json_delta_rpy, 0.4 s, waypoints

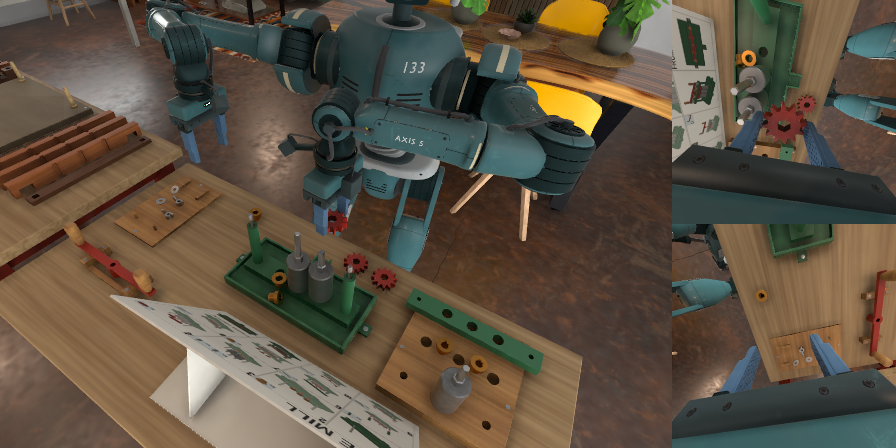R 330 -305 1016, 1 0 -100, 99 -16 1, 70. L 398 13 998, 1 1 -100, -98 22 0, 56. Base. Camera 846 181 1475, -66 -24 -72, -38 92 5

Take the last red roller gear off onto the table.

{"right": {"position": {"x": 0.0, "y": 0.0, "z": -0.4}}, "left": {"position": {"x": -73.9, "y": -60.0, "z": -77.5}, "rotation": {"roll": 0.0, "pitch": 0.1, "yaw": -0.1}, "grip": 0.42}, "base": {"forward": -0.1, "left": -0.2, "turn_left": 0.0}}
